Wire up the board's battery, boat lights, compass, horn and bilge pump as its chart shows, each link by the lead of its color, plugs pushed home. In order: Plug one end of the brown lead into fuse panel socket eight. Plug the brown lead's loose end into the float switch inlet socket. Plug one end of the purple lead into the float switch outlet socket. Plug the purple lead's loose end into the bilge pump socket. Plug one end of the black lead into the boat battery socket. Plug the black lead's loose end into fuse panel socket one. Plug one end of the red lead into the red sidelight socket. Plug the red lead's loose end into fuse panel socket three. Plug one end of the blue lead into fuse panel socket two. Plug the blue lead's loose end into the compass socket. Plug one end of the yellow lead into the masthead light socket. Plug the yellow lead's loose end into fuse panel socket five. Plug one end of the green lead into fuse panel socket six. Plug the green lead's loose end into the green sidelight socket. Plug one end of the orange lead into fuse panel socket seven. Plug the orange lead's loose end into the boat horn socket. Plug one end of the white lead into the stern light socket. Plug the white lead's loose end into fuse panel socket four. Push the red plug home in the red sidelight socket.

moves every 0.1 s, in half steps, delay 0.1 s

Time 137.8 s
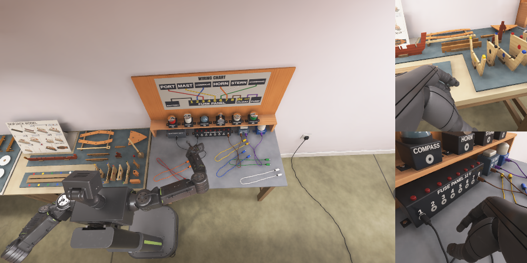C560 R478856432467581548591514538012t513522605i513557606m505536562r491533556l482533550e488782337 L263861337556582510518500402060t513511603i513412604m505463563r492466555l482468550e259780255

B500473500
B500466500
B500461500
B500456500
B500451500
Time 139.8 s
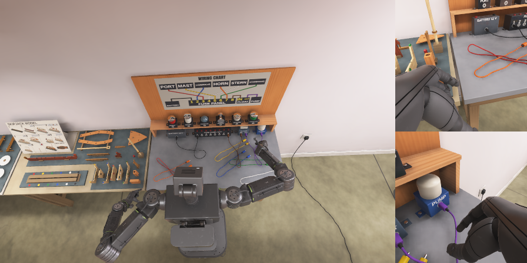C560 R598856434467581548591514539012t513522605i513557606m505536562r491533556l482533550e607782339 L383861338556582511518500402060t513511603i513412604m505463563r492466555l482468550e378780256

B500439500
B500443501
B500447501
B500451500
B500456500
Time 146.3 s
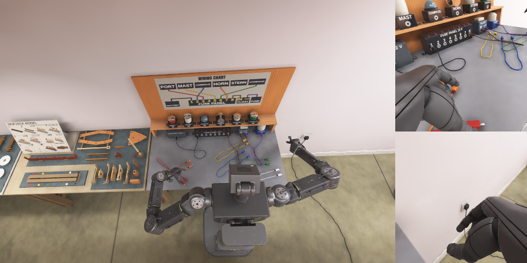C560 R652856435467581548591514539012t513522605i513557606m505536562r491533556l482533550e662782340 L451857372554582480464500407060t513511603i513412604m505463563r492466555l482468550e421812287

L501552498t500489501i500511501
L498550499t500488501i500511500
Lt500487500
Lt500488500i500508499
L500504497t500488500i500511500
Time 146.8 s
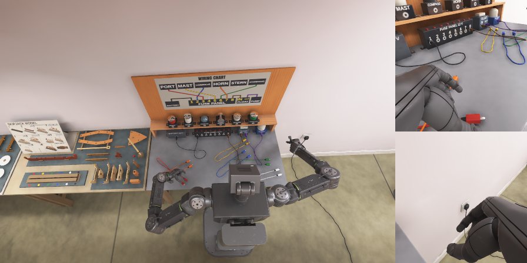C560 R652856435467581548591514539012t513522605i513557606m505536562r491533556l482533550e662782340 L451864372554581480465500406038t513495605i513427606m505463563r492466555l482468550e422814288

Lt500488500i500512500
Lt500493500i500507500
Lt500495499i500505499m500500499l500499499
Lt500501500i500503500m500500499
Lt500497500m500500501
Lt500494499i500507499m500500499
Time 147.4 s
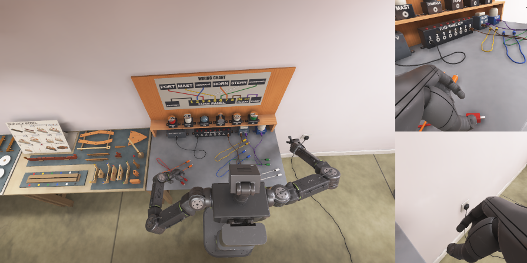C560 R652856435467581548591514539012t513522605i513557606m505536562r491533556l482533550e662782340 L451864372554582480465500406018t513483604i513440605m505464562r492466555l482467550e422815288

L498498496499504502500t500498500i499501500m500500501l501500501
L483490486499522502500t500496499i500505499m500500499l501500500
L465482473500542500500t500501501i500497501m500500501
L451486463500560500500i500498500e460458546
L446492459501564498500e451440556
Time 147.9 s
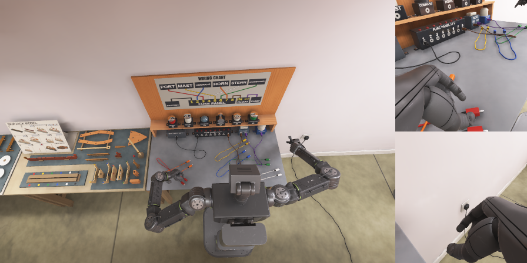C560 R652856435467581548591514539012t513522605i513557606m505536562r491533556l482533550e662782340 L448863370551582473454499411013t513479604i513443605m505464562r492466555l482467550e420813289

L459498468501550498500e459446547
Ll500500501
hold
hold
hold
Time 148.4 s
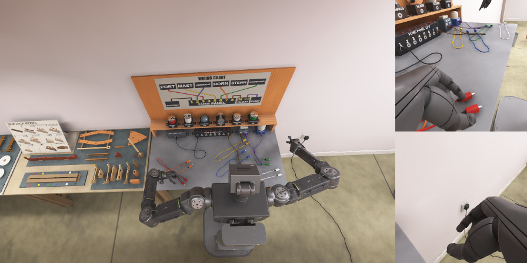C560 R652856435467581548591514539012t513522605i513557606m505536562r491533556l482533550e662782340 L441863365543582461433500426015t513480605i513442605m505464563r492466555l482467550e414806297

hold
L506508502e495494507
L513518502500502500500e492492514
L525532506e489488522
L533544506e493498527
L531556505
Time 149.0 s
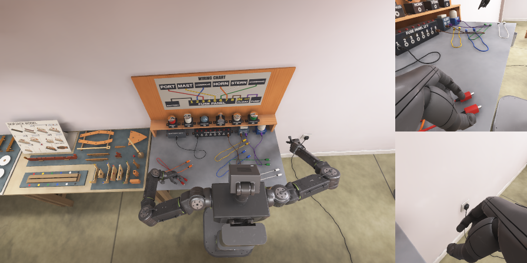C560 R652856435467581548591514539012t513522605i513557606m505536562r491533556l482533550e662782340 L443865365542582460432500427015t513480605i513442605m505464563r492466555l482467550e413804299

L525562503
L514554500
L507540500502500501500
L503524500
hold
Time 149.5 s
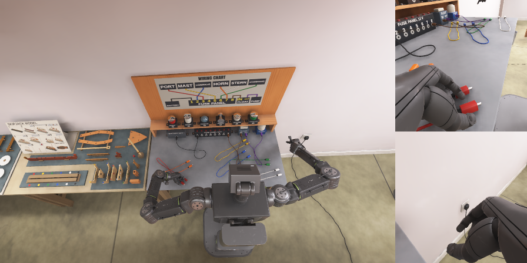C560 R652856435467581548591514539012t513522605i513557606m505536562r491533556l482533550e662782340 L447876366542581460431500427015t513480605i513442605m505464563r492466555l482467550e414808302

hold
hold
hold
hold
hold
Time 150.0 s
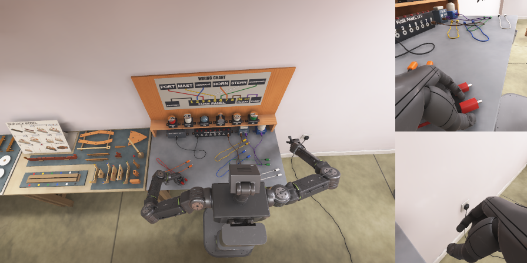C560 R652856435467581548591514539012t513522605i513557606m505536562r491533556l482533550e662782340 L447877366542582460431500427015t513480605i513442605m505464563r492466555l482467550e414809303

Li499500501
Lt499496500i499501501
Lt500494500i500504500
Lt500494500i501507500
Lt500494500i501507500
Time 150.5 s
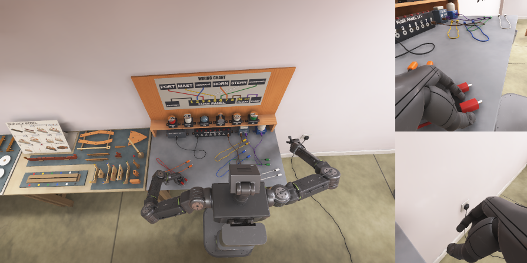C560 R652856435467581548591514539012t513522605i513557606m505536562r491533556l482533550e662782340 L447877366542582461431500427011t513477605i513443606m505464563r492466555l482467550e414809303

Lt499494500i500506500
Lt499494500i500507500
Lt499496498i500505498
Lt500491496i502509496m500500498r500500499l500500498
Lt501488495i502511495m500500497r500500497
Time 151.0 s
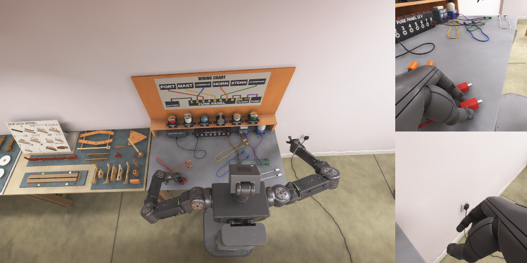C560 R652856435467581548591514539012t513522605i513557606m505536562r491533556l482533550e662782340 L447877366542582460431500427004t513473606i513450607m505464563r492466555l482467550e414809303

Lt500491498i501506498
Lt500493499i500505499m500500497l501500498
Lm500500497r500500498
Li501506498r500500498l500500498
Lt501494498m500500498
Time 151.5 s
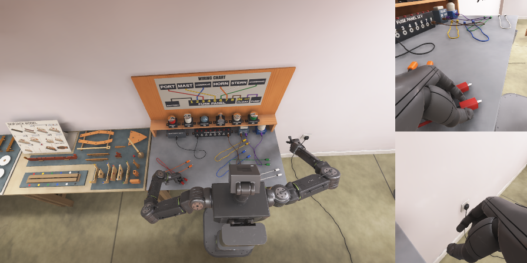C560 R652856435467581548591514539012t513522605i513557606m505536562r491533556l482533550e662782340 L447877366542582460431500427003t513472605i513449606m505463558r492466552l482467547e414809303

hold
hold
hold
L498474503500498500500t501492498i501508498r500499499l500499499
L494448508498494499500t501489497i502510497m500500498r500499498l501499498
L493414517496484495500
